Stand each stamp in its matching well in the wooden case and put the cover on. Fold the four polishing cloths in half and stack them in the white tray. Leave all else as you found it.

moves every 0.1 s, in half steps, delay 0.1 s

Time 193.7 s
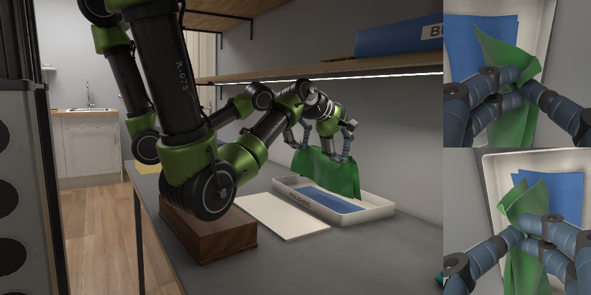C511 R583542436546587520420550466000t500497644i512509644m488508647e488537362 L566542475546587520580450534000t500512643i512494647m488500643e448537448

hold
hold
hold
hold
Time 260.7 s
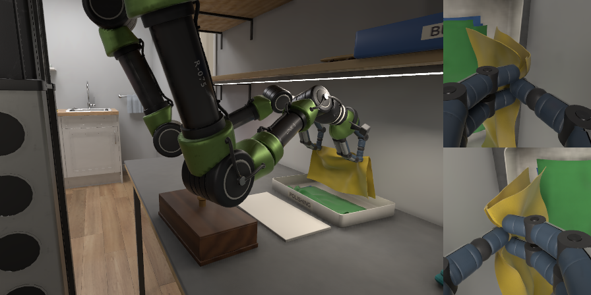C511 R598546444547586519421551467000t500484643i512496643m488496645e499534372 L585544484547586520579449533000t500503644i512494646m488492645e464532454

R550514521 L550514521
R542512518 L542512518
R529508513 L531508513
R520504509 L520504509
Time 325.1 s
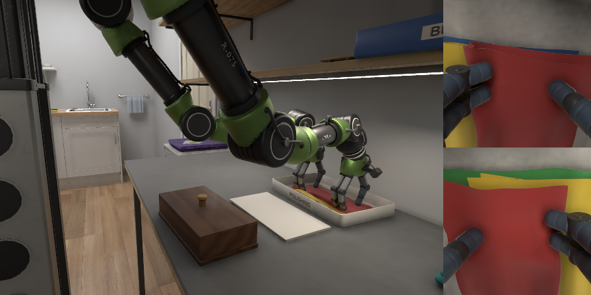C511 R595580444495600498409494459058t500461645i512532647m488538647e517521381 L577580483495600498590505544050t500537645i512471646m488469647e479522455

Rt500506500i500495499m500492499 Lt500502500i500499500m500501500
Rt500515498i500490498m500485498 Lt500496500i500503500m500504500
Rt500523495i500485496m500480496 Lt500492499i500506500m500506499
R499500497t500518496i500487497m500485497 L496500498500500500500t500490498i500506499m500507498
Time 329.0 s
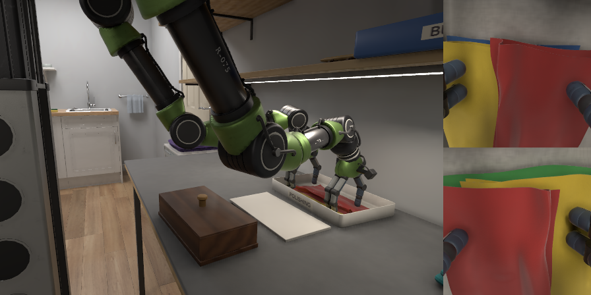C511 R591580442497600499409497459088t500447645i512552646m488551647e512525378 L571574480497600499590503544088t500553645i512448646m488448646e473527453

R498462499 L498458499
R498456499503500499500 L498466499
R498454499 L498470499
R498454499 L498478499
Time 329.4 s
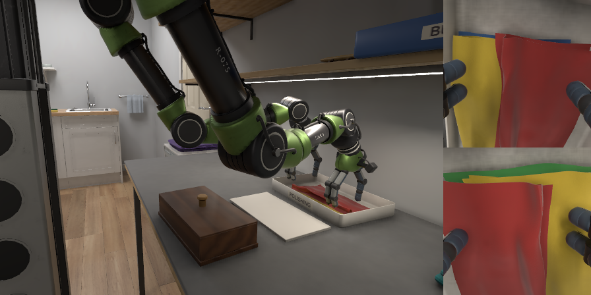C511 R591575442497600499409497459088t500447645i512552646m488551647e512525378 L571568480497600499590503544088t500553645i512448646m488448646e473526453

R498458499 L499484497
R498464499 L501490498
R498472499
R499482497 L498496499
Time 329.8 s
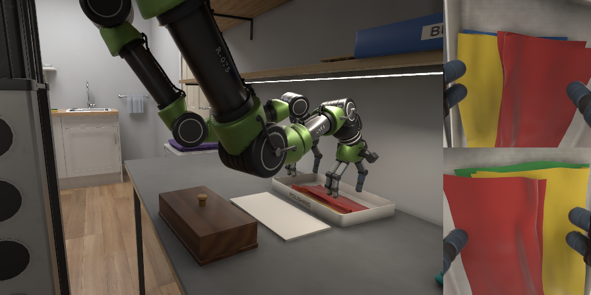C511 R591567442498600500409498459088t500447645i512552646m488551647e513524378 L571565480497600499590503544088t500553645i512448646m488448646e474526453

hold
hold
R498498499 L498498499
hold
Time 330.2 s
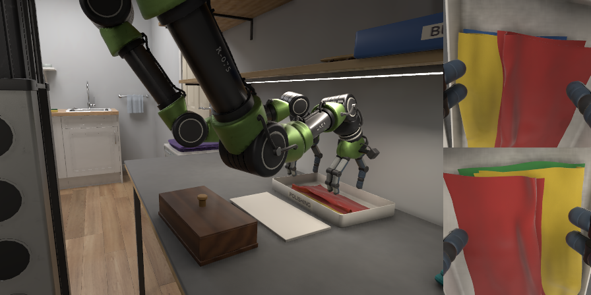C511 R591566442497600500409497459088t500447645i512552646m488551647e513524378 L571565480497600499590503544088t500553645i512448646m488448646e474526453

hold
R500498500t500508500i500491500m500492500 L500498500501500498500t500492500i500509500m500510500
R502498501t500512500i500488500m500488500 L502498501t500488500i500513500m500513500
R505500504499500497500t500512500i500488500m500488500 L508500501t500488500i500513500m500513500
R508500506t500506500i500494500m500495500 L512500503502500496500t500493500i500505500m500501500
R511500509500500496500t500507500i500494500m500495500 L516502503t500493499i500505500m500506500
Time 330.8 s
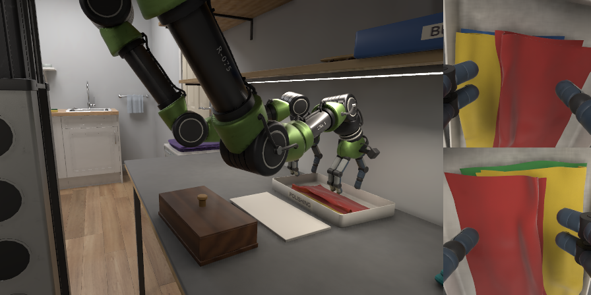C511 R592566443498600499409498459065t500459646i512541646m488540647e513524379 L572565480498600499590502544064t500541646i512460646m488460646e475525453

R514500508502500496500t500503500i500497500 L516502503502500496500t500497500m500504500
R513500510502500494500t500506500i500495500m500495500 L516502503503500497500t500494499i500505500m500506500
R514500508t500515497i500488498m500488498 L516500503504500495500t500484497i500513498m500513499
R513500510502500494500t500504500i500497500m500497500 L516502503t500497500i500502500m500502500
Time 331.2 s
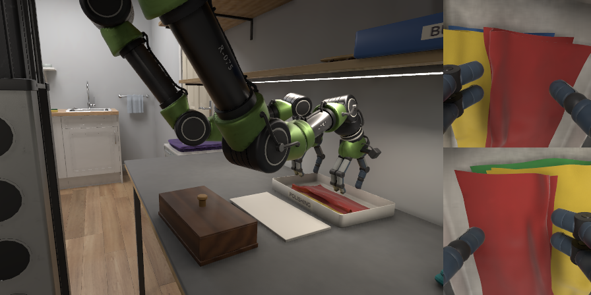C511 R595566445500600500409500459052t500466645i512535646m488535646e514522380 L575565481500600500590500544051t500534644i512466646m488465646e476524454

R514500508t500498500i500501500m500501500 L516502503502500494500t500503501
R514500508502500494500 L518502503i500495501
R514502508 L518502503502500494500m500497501
R514504508502498494500 L516502503
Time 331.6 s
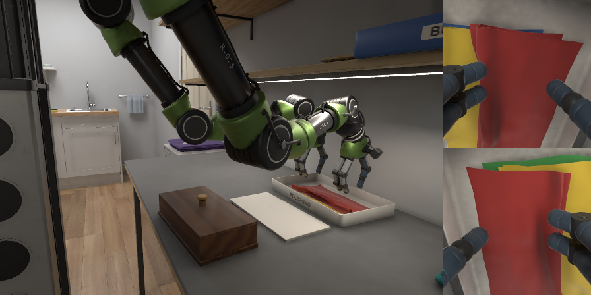C511 R597567446503600501409503459054t500464645i512535646m488535646e515521381 L578566482502600502590497544054t500536645i512465646m488465646e478523454

R512508507 L516504503502500494500
R508512506 L514508504
R505514504 L512512503502500496500
R503516503 L508514501
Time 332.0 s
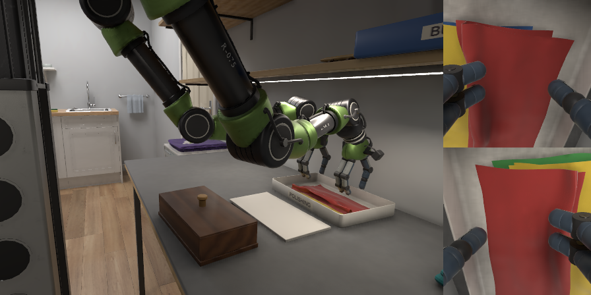C511 R599568447504600502409505459055t500464645i512536646m488535646e516521381 L581567482504600502590495544055t500536645i512465646m488464647e479523454

R500516500 L506516501
R500516500 L502516501
R500518500 L500518500
R500518500 L500518500
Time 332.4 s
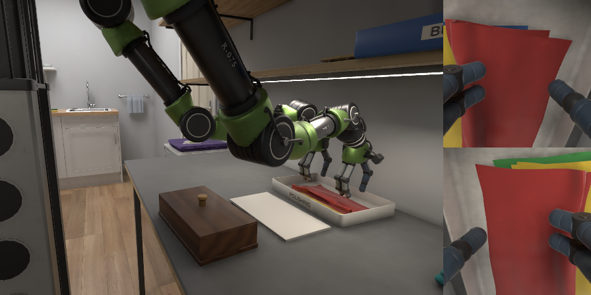C511 R600571448504600502409505459055t500464645i512536646m488535646e517520382 L582570482505600503590495544055t500536645i512465646m488464647e479522454

R500518500 L500518500
R498518499 L500518500
R497518497 L498518499
R493514495 L496518498
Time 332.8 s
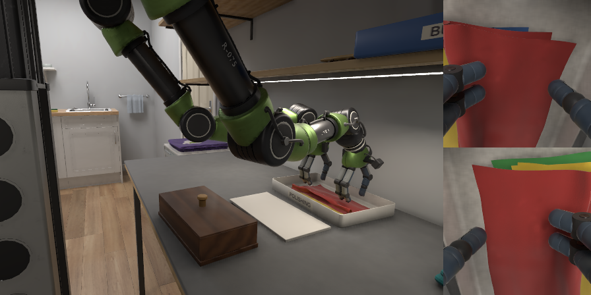C511 R600575448504600502409505459055t500464645i512536646m488535646e517520382 L583574483505600503590495544055t500536645i512465646m488464647e479522454

R490510493 L493516497
R484504491 L489512495
R482500492 L485506494
R482498492 L482500490
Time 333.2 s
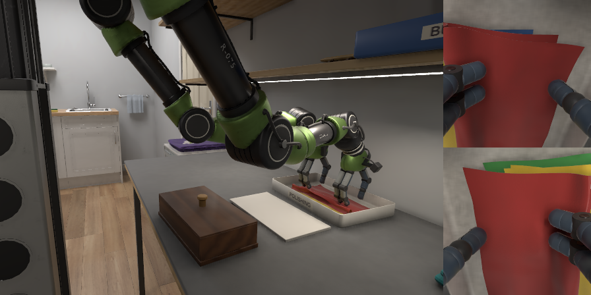C511 R598576447504600502409505459055t500464645i512536646m488535646e516521381 L582576482505600503590495544055t500536645i512465646m488464647e479523454

R481498490 L481498490
R481498490 L479498489
R481498490 L481498490
R482498490 L481498490
